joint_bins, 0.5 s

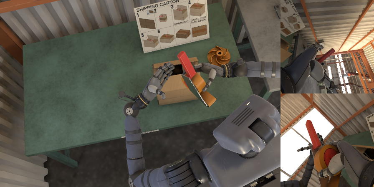R joints 40 58 -67 115 6 21 135, 426 -41 407, -31 95 1, 94 30 14, 96, tips 15 -8 123, 21 108 122, 3 108 125, -13 106 122, -28 105 101. L joints 16 30 -14 110 132 -53 46, 443 78 518, -42 -73 54, -79 59 17, 96, tips 15 36 106, 21 -130 107, 4 -131 109, -13 -131 105, -31 -125 84. Torso joints 854. Base. Camera -39 293 1674, 39 -6 -92, -44 -89 -12

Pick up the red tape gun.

128 128 128 128 128 127 128 229 128 128 128 128 128 128 128 128 128 128 128 128 128 128 128 128 128 129 128 128 127 128 255 128 128 128 128 128 128 128 128 128 128 128 128 128 128 128 128 128 128 94
